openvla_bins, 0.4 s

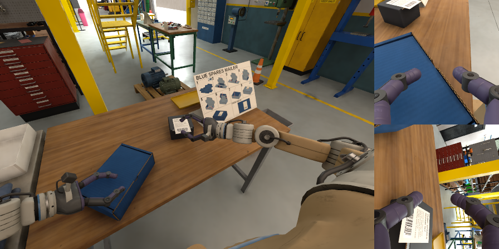R -15 8 625, -88 -10 46, -7 -94 -32, 35, tips 0 -26 146, 0 26 146. L -226 186 476, 67 -3 74, 66 49 -57, 40, tips 0 29 146, 0 -28 147. Base. Head -31 41. Camera 578, 0 -75 -66

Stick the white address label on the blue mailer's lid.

157 131 132 170 140 145 43 128 131 128 128 125 128 128 128 128 128 128 128 81 128 128 128 128 128 128 128 128 128 128 128
